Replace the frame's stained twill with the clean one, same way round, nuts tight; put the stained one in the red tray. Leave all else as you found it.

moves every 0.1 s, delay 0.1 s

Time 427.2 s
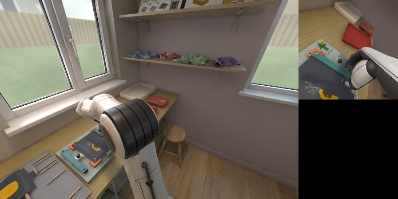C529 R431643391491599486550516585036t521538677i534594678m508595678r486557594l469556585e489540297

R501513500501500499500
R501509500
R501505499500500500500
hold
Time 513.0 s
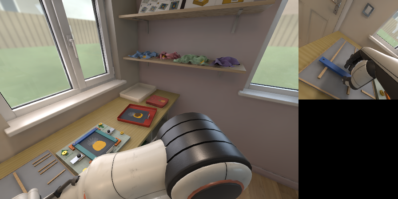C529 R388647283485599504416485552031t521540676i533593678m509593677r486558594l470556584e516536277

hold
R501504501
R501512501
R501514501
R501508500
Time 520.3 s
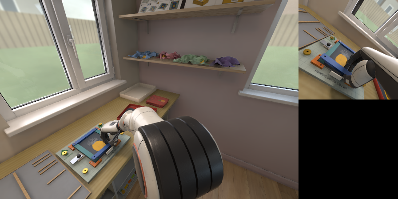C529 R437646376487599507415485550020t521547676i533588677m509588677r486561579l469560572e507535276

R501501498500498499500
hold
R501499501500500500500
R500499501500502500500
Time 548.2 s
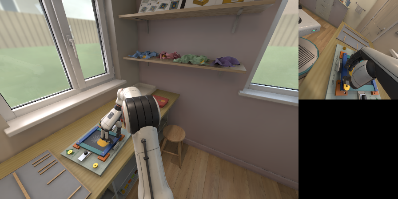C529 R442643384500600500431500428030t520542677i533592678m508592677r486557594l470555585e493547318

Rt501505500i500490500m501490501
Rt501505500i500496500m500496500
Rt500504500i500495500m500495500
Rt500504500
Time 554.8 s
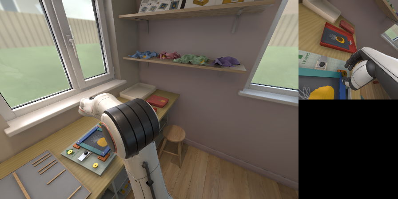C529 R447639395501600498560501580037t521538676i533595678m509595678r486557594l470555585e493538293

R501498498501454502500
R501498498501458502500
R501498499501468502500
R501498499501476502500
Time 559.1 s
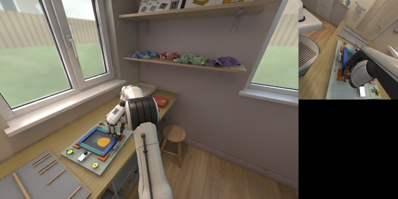C529 R447643395500600500431500428016t521548675i533586677m508586677r486557590l470556581e493553326

R497498491r500500496
R496498488r500501496l500501497
R496498488t502517495i499494498m500493497r500501496l500501497
R497498488t501516495m500494497r499501496l500501497
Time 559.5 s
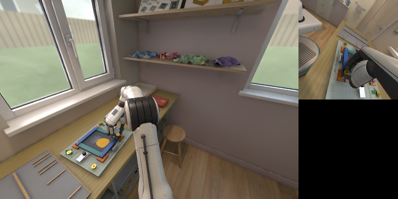C529 R446643392500600500431501428017t522547676i533585677m509585677r486557586l470557577e493551324

R497499488t501514496i499495499r499501496l500501497
R496499488t501517495i499494498m500493497l500501497
R497498490t500515496i499495499m500494498r500502498
Rt500518494i499494498m499493497l500501499
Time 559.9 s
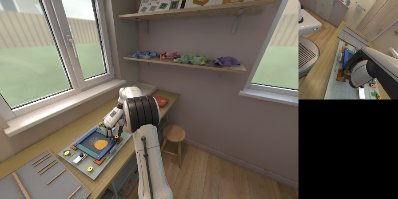C529 R444643387500600501431501428016t523547676i533585677m509584677r486559581l469559573e493549321

R500498500t500516495m499494497r500502499
Rt500518494i499493498m500493497
Rt500515495i499494498r499501499
Rm500494497
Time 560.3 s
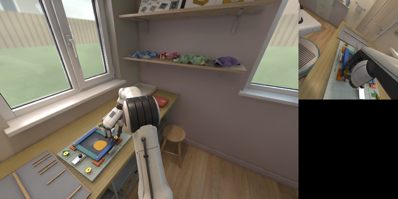C529 R444643386500600500431500428016t523548676i533586677m509585677r485561579l469560572e493549320

Rt499513496i499495498
hold
Rm500494498
Rt499512497
R501498498t499511497i499495499m500495498
R501498498500511500500
R501498499500532500500t498510497i500496499
R501498499501547501500t499511497
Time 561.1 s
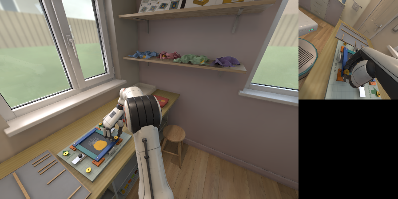C529 R444643386501600500422500437017t522548676i533586677m509585677r485561579l469560572e494548319

R501498499501552501500t500513496i499495498m499493497
R500498499501550501500t501514495
R500498499502545500500t501515495i499495498m500492497
R500498499502541500500t501517495i499494499m500492497
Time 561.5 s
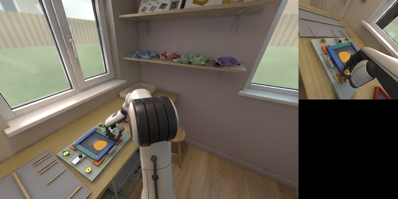C529 R444643386501600498400501507016t521548676i533585677m508585677r485561579l469560572e501539302

R500497499502534500500t501516495
R500497499502528500500
R500498500502526500500
R501498500502525500500
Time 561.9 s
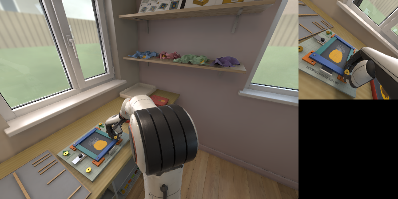C529 R444643386500600498418501557016t521548676i533585678m509585677r485561579l469560572e504536284

R500498500502522500500
R500498499501518499500
R500498499501516499500
R500498500501516499500
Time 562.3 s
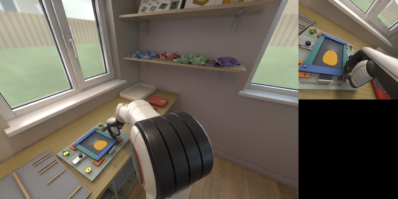C529 R444643386500600499439501579016t521548676i533585678m509585677r485561579l469560572e506535278

R500498500501516500500
R500498500501516500500
R500498499500516499500
R499498500500517499500
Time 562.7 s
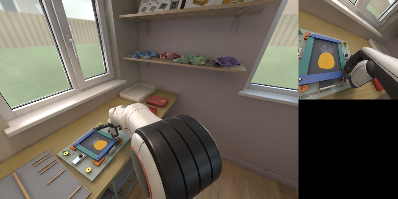C529 R444643386499600499458500591016t521548676i533585678m509585677r485561579l469560572e507535277

R499498500501517499500
R500499500501517499500t503516496
R500499500500517499500
R500498500500518499500
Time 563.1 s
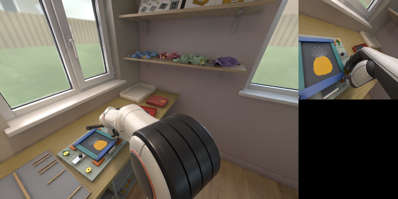C529 R444643386500600500486500599016t521548676i533585678m509585677r485561579l469560572e506535277

R500498500500524499500
R500499500500532499500
R500499500500538499500
R500499501500542499500
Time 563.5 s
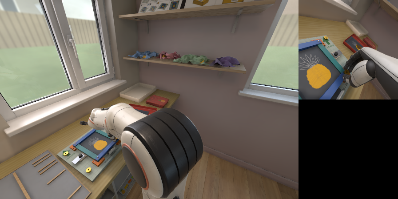C529 R444643386499600500532500595016t522548676i533586678m509585677r485561579l469560572e501536283

R501499501499546498500
R501500500499549498500
R500500500499551499500
R500500499499551499500
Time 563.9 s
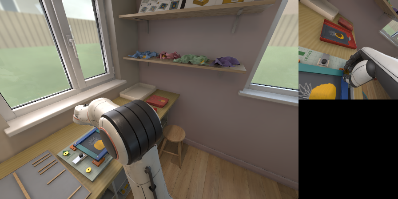C529 R444643386499600501582500558016t522548676i533586678m509585677r485561579l469560572e490539293

R501500499498552499500
R501500500498552500500
R501500500498551500500
R501500499498551500500
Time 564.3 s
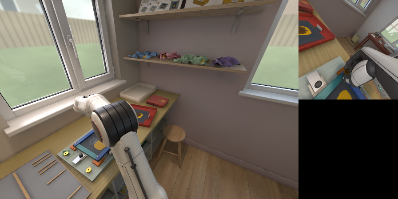C529 R444643386500600501599500483016t522548676i533586678m509585677r485561579l469560572e477548310

R501500499499547500500
R501499499499530501500
R501499499
R501499499499501501500
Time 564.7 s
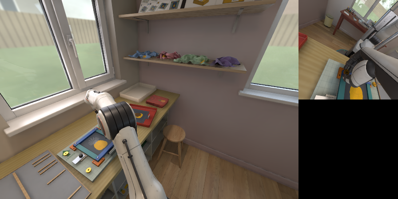C529 R444643386500600501575500434016t522548676i533586678m509585677r485561579l469560572e474556322

Rt501513496i499495498m500493497
Rt500507498i499497499m500495499
Rt500503499i500499499m500498499
Rt500499500i500501500m500500499
Rt500499500i500501500m500501499
Rt500499500i500502500m500502500
Rt500498500i500502500m500502500
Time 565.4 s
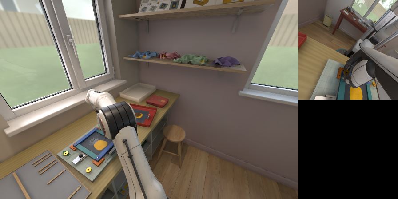C529 R444643386500600500575500434021t522546676i533588678m509587677r485561579l469560572e474556323

Rt500494500i500505500m500506500r500499502l500499502
Rt500492500i500507500m500507500r501496505l500500504
Rr500497509l501498505
Rr500499506l502497508
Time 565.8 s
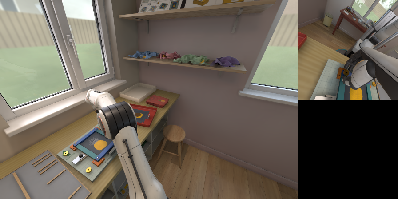C529 R444643386500600500575500434033t521539676i534593678m509594677r486558583l468559575e474556323

Rr500500504l501498505
Rm500501500r500500503l500500504
Rr500500503l500500503
R501499499500495500500r500500503
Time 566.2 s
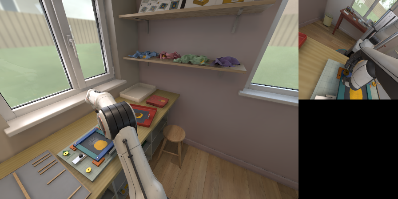C529 R444643386500600500575500434037t521538676i534595678m509595677r486557590l469557582e474556323

R501499499500486500500r500500503
R500499499500469500500r500500503l501499501
R500499499500453500500r500500502
R500498499500447500500
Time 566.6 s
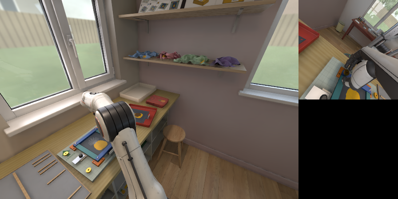C529 R444643386500600499596500473037t521537676i534595678m509596677r486557594l470556584e475551315

R500498499500446500500
R500498499501446500500
R500498499501445500500
R500498499501448501500
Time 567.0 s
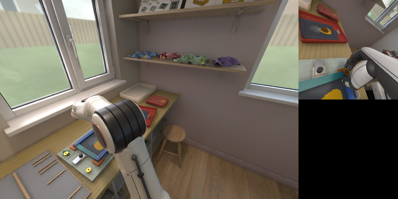C529 R444643386501600499585500553037t521537676i534595678m509596677r486557594l470556584e486541298

R501499499501450501500
R501498499501451501500
R501498499501451501500
R501498499501459502500
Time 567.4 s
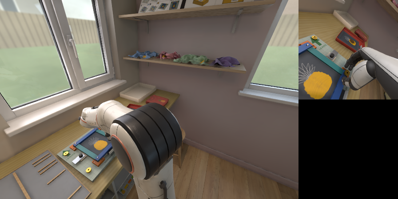C529 R444643386501600499534501594037t521537676i534595678m509596677r486557594l470556584e498536286

R502498499501470502500
R501498500501477501500
R501499500501479501500
R501499500500480501500
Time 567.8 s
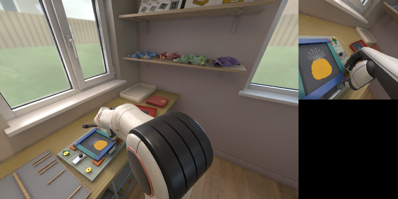C529 R444643386501600500485501599037t521537676i534595678m509596677r486557594l470556584e506535278

R502499500500480501500
R502498501500482502500
R501499501500484502500
R501499501500484501500
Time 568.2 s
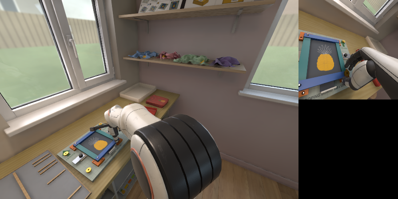C529 R444643386501600500457501590037t521537676i534595678m509596677r486557594l470556584e507535277

R502500500500484500500
R501499500500484501500
R501499500500484501500
R501499501500482501500
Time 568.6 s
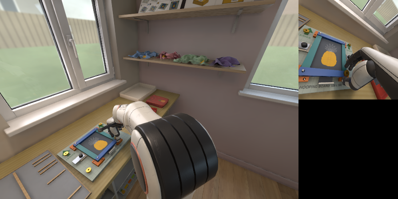C529 R444643386501600500436500577037t521537676i534595678m509596677r486557594l470556584e506535278

R500500500499481501500
R500500500499479500500
R501499500500479500500
R501500500500479501500
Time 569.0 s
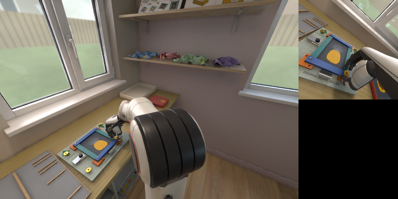C529 R444643386501600501415500553037t521537676i534595678m509596677r486557594l470556584e505536284

R501500500499473501500
R501500500499466500500
R501500500499461500500
R500500500498455500500
